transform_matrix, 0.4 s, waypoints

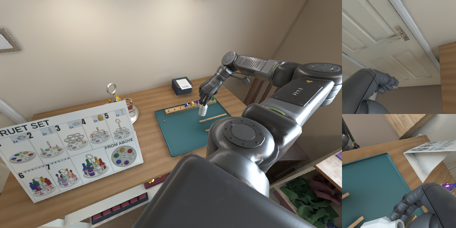R 199 -599 142, 16 -5 -99, 23 97 -1, 13, tips 15 31 124, 23 58 125, 6 60 125, -10 42 57, -22 41 51. L 565 209 459, 0 0 -100, -100 0 0, 96, tips 15 12 123, 21 -106 124, 4 -106 125, -13 -107 122, -28 -104 102. Base. Head -54 46. Camera 51 -68 603, 39 -56 -73, -81 -59 2
right matrix: -0.960 0.229 0.160 0.199 0.224 0.973 -0.046 -0.599 -0.166 -0.009 -0.986 0.142; gripper: 0.013; thumb: 0.015 0.031 0.124; index: 0.023 0.058 0.125; middle: 0.006 0.060 0.125; ring: -0.010 0.042 0.057; little: -0.022 0.041 0.051
left matrix: 0.000 -1.000 -0.003 0.565 -1.000 0.000 0.001 0.209 -0.001 0.003 -1.000 0.459; gripper: 0.096; thumb: 0.015 0.012 0.123; index: 0.021 -0.106 0.124; middle: 0.004 -0.106 0.125; ring: -0.013 -0.107 0.122; little: -0.028 -0.104 0.102
base: 0.000 0.000 0.000
head: -0.943 0.807

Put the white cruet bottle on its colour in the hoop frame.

right matrix: -0.980 0.109 0.166 0.283 0.107 0.994 -0.021 -0.544 -0.167 -0.003 -0.986 0.156; gripper: 0.001; thumb: 0.016 0.041 0.121; index: 0.023 0.054 0.124; middle: 0.006 0.054 0.123; ring: -0.010 0.043 0.056; little: -0.021 0.042 0.051
left matrix: 0.000 -1.000 -0.002 0.566 -1.000 0.000 0.000 0.210 0.000 0.002 -1.000 0.459
base: 0.000 -0.001 0.000
head: -0.940 0.807
